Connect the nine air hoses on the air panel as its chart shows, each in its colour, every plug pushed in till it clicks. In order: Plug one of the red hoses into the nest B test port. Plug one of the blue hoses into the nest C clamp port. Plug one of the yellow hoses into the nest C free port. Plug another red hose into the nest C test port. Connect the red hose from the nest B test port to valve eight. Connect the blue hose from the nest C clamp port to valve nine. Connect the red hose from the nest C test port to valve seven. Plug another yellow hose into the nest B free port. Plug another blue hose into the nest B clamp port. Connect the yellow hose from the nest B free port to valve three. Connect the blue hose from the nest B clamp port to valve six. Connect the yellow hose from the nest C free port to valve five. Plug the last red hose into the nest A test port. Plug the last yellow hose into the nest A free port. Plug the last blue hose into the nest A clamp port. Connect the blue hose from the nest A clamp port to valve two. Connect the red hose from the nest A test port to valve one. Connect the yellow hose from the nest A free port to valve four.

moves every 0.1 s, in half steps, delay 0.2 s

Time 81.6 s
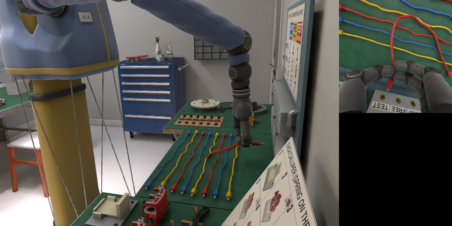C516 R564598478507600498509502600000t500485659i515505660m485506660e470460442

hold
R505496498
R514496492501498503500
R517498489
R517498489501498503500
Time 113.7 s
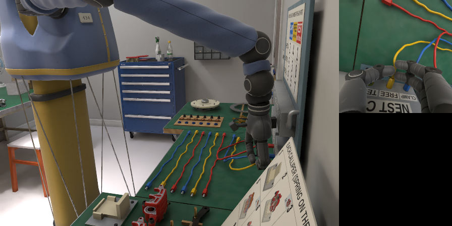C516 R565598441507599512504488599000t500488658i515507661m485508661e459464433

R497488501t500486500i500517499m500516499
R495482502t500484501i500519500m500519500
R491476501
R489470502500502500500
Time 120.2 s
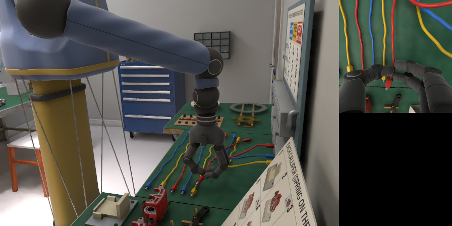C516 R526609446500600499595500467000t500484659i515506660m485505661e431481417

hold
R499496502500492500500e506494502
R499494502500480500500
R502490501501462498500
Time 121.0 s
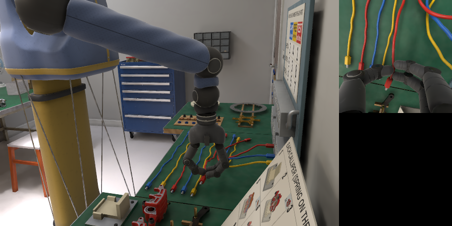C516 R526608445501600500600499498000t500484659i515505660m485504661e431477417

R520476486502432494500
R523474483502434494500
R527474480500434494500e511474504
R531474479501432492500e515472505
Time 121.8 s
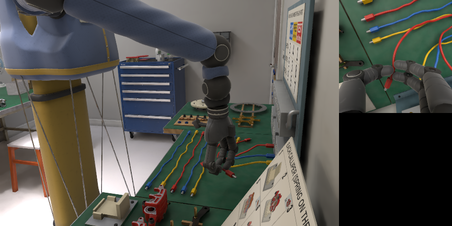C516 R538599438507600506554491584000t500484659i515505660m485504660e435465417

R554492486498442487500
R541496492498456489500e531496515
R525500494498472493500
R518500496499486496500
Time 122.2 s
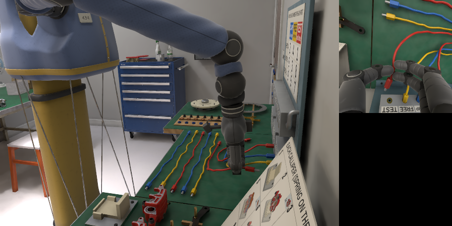C516 R549597433512599511512488599000t500484659i515505660m485504660e442463421

R516502497
R511500498
R506498500498500499500
hold
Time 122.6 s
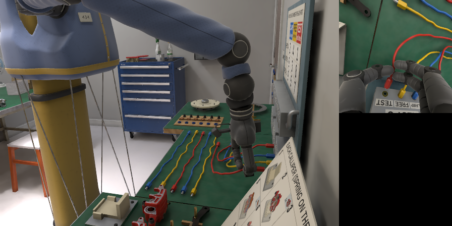C516 R554598432513599512502488599000t500484659i515505660m485504660e444463422

hold
hold
R506498502499494504500
R513498500500490506500
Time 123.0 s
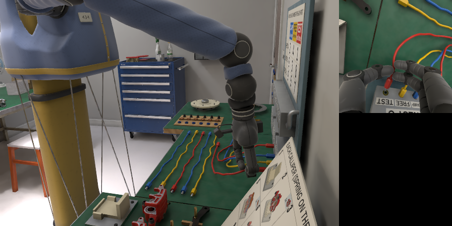C516 R554598432513599511502489599000t500484659i515505660m485504660e445463423

R514496503
R511496500499498502500
R506496500
R504496499
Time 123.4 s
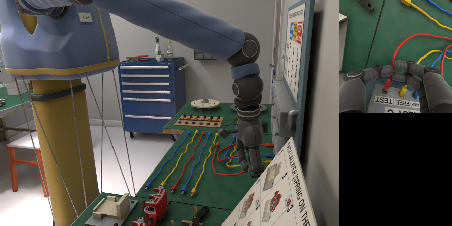C516 R557598431509599512498489599000t500484659i515505660m485504660e450463426

R506496500
R506496500
hold
R501496503
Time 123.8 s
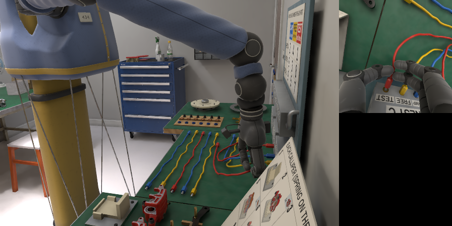C516 R558598431509599512498489599000t500484659i515505660m485504660e451463427

hold
hold
R509494499
R516494497
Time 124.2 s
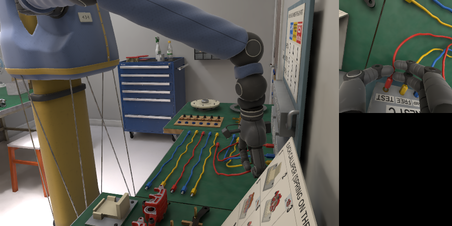C516 R558598431509599511498489599000t500484659i515505660m485504660e451464427

R522494497
R523494496
R524494494
R525494494
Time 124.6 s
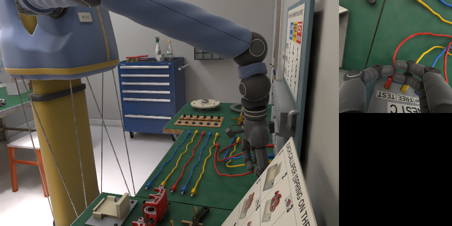C516 R561598430509599512498489599000t500485659i515506661m485504660e454464429

R523492496
R518492496i500494496
Rt500504498
hold
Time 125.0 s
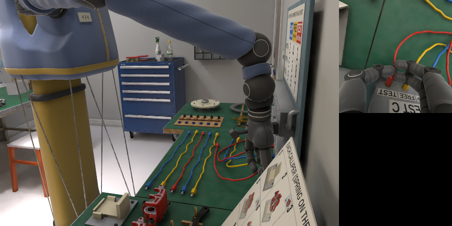C516 R563599430509599512498489599000t500487658i515507662m485506661e456465431

hold
hold
hold
hold
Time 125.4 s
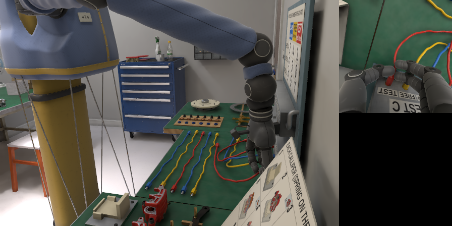C516 R564599430509599511498489599000t500487658i515507662m485506661e457465431

R504490499
R500490500
R495490502
R494492504
R492492504
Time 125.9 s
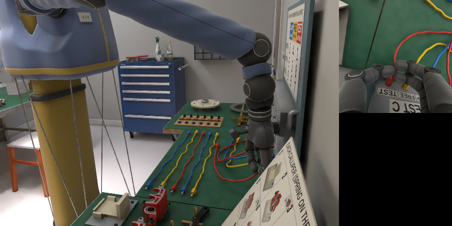C516 R563599430509599511498489599000t500487658i515507662m485506662e456465430

R492492505
R492492505
hold
hold
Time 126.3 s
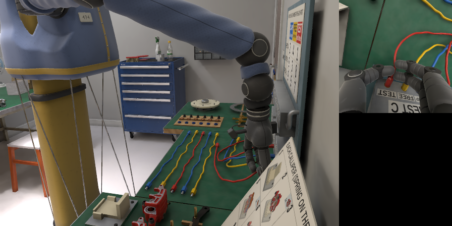C516 R562598430509599511498489599000t500486658i515507662m485505662e454464429

R497492503500500500500
R497490501t500500499i500500497m500501497
R496484501t500491501i500512498m500513499
R494480500t500485502i500520498m500520498
R493474502i500520500m500519500
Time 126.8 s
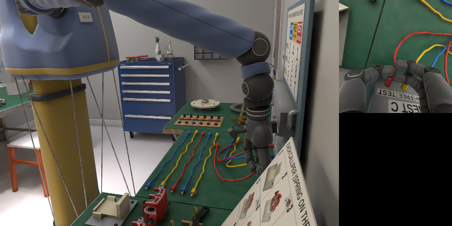C516 R562598430509599512498488599000t500485658i515508661m485507661e454464429

R488470504t500492501i500511500
R481458510500498500500t500497500
R477448523497494501500t500499499
R486452561496486501500
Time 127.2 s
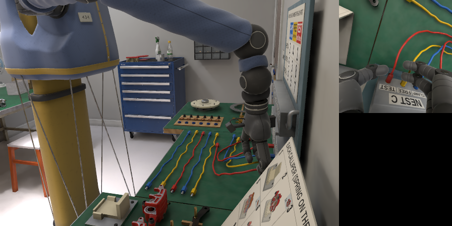C516 R560592430509599511498489599033t500471660i515527660m485526660e450460426

R502468601495480502500
R516488621495478502500e548488532
R523500623495480502500e559492543
R523506623495480502500
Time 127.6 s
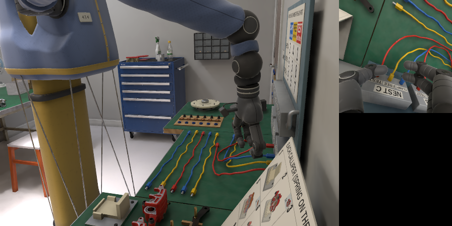C516 R558584445508599509487492599035t500470659i515528660m485527660e453454428

R520508620497480503500
R520508620497480501500
R521514618496482501500e563512555
R525520620495482502500e572514567
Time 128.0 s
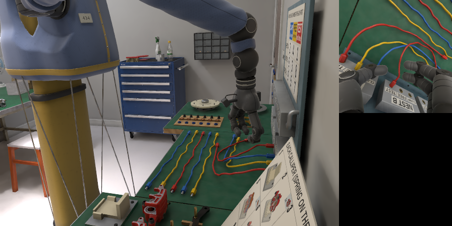C516 R563586470505600507472495596035t500470659i515528660m485527660e465454437

R526524620497480503500e572518571
R523534617497480503500e567530573
R525532611496482501500e566526575
R523540613496482501500e563530583
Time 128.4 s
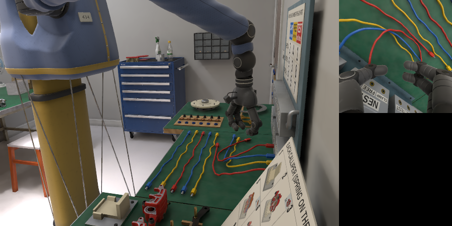C516 R568592495503600504459497591035t500470659i515528660m485527660e479457452

R523540613497482501500
R524538609497482501500
R521534599497484501500
R516524574497488501500
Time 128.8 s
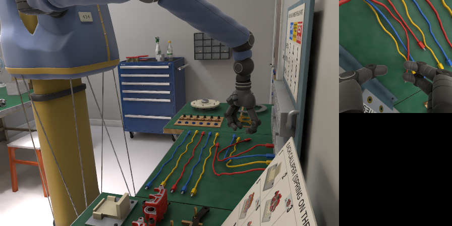C516 R573600519501600502447499585035t500470659i515528660m485527660e492463470

R510514544498492499500
R503506522
hold
hold
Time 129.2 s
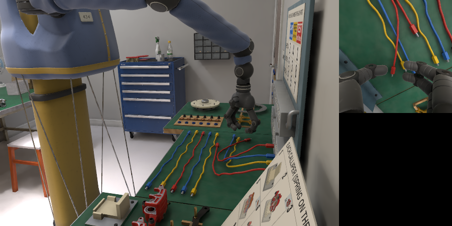C516 R576606532500600500440500580035t500470659i515528660m485527660e497467480

hold
hold
R506504506500502500500t500506500i500495500m500495500
R514510507500504500500
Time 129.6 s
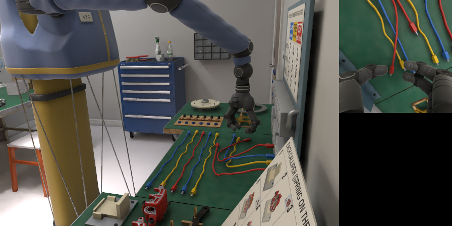C516 R576606532500600501440500580035t500470659i515528660m485527660e497467480

R522516510500508500500t500505500i500495500m500495500
R527520512498510499500t500503500i500495500m500495500
R529524513498510499500i500495500m500495500
R527526514498510499500t500503500
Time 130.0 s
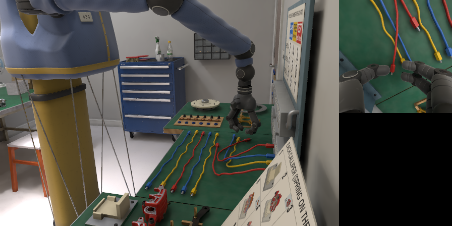C516 R580609534500600501444499583024t500476659i515523660m485522660e499471485

R520528509498508499500t500500499i500499500m500499500
R512530507t500502498i500497499m500497499
R505524504t500502500i500499500m500499500e505520521
R501514503t500502499i500498499m500497499e505512515
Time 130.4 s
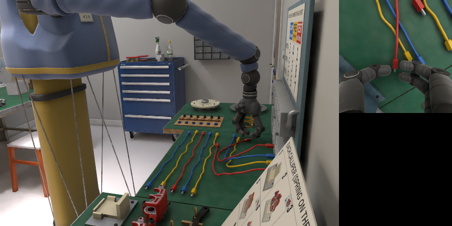C516 R585615536499600500449500586018t500478658i515519660m485518660e501477492

R501504498t500501501i500501500m500501500
R502500494500502500500
R506498489i500501501
R509498486
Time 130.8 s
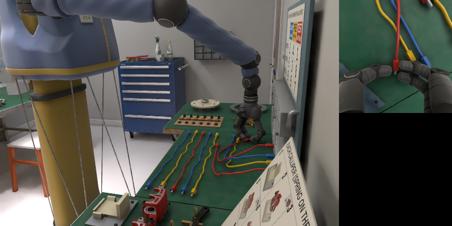C516 R586618535500600500449500586014t500480658i515518659m485517660e501478493

R511498483
R508500484
R507498488
R503496492
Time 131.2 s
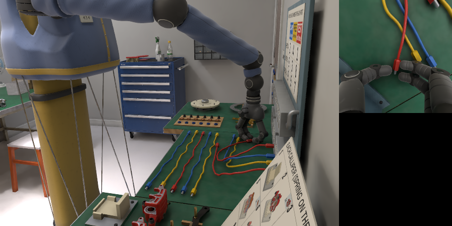C516 R588619532500600500450500586015t500480659i515518660m485518660e501479493

R497488497
R486478497
R464472489
R446472478
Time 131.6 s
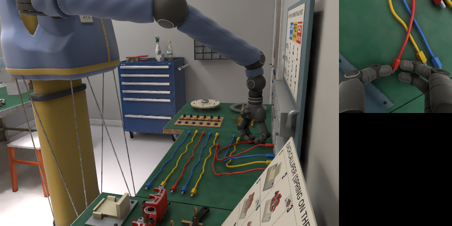C516 R589617530500600500450500586015t500480659i515518660m485518660e501477491

R449480477
R463488484
R481494495
hold
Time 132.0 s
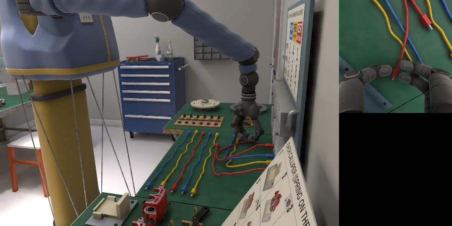C516 R579613525500600500450500586015t500480659i515518660m485518660e496473479

R499498502
hold
hold
hold
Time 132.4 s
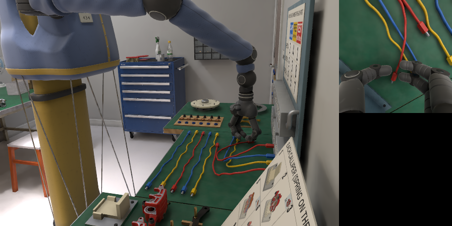C516 R578613525500600500450500586015t500480659i515518660m485518660e496472478

hold
R499498502
hold
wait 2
R497500501503504499500t500501500i500499500m500499500
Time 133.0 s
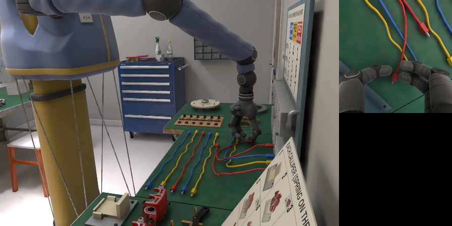C516 R578613525500600500450500586015t500480659i515518660m485518660e495472478

R497502503506512500500
R494504504513518500500
R495504509515522501500e484524479
R494508506516526504500e483526481
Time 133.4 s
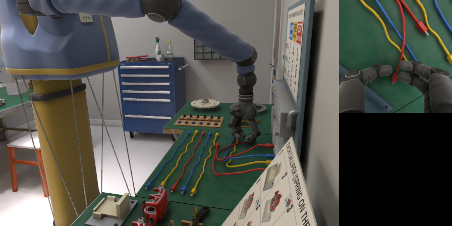C516 R577614525500600505456496590014t500481659i515518660m485517660e493475475

R495512509516524504500
R495518507512518502500
R496522505508512501500
R499520504
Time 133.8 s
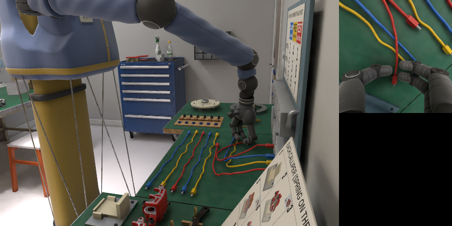C516 R576617526499599515472485595014t500481659i515517660m485517660e490480471

R499510502
R499504502
hold
hold
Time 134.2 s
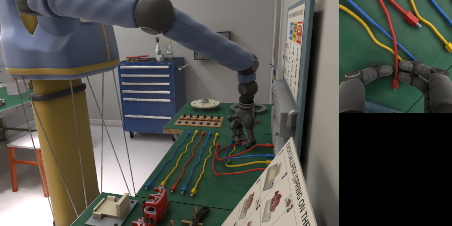C516 R576619527499599517474484595013t500482658i515518660m485517660e490483471

Rt500504500i500495500m500495500
hold
Ri500500501m500495500
Rt500503500i500501500m500495500
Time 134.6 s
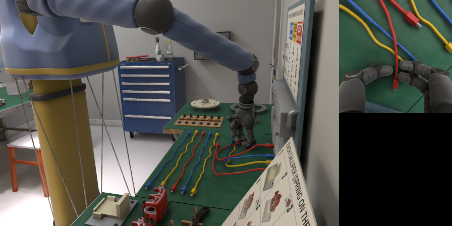C516 R576619527499599517474483595008t500484658i515517660m485514660e490483471

Rt500503500m500495500
Rt500503501m500495500
Rt500504501i500501501m500494500
Rt500504500m500494499
